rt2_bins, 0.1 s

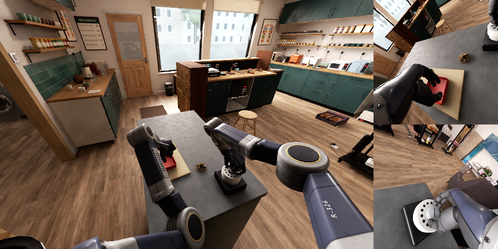R 569 -129 970, 0 -1 -100, -41 -91 1, 33, tips 15 22 124, 23 71 125, 5 70 126, -10 43 56, -22 42 51. L 545 189 1011, 0 0 -100, -97 23 0, 20, tips 15 -29 124, 24 -65 125, 6 -64 126, -10 -40 66, -22 -39 59. Base. Camera 122 15 1490, 83 15 -54, 17 -98 0

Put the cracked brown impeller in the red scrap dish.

0 128 128 128 128 128 129 206 127 121 130 128 132 129 128 132 129 128 128 128 128 128 128 128 128 128 128 128 128 201 128 128 128 128 128 128 128 128 128 128 128 128 128 128 128 128 128 128
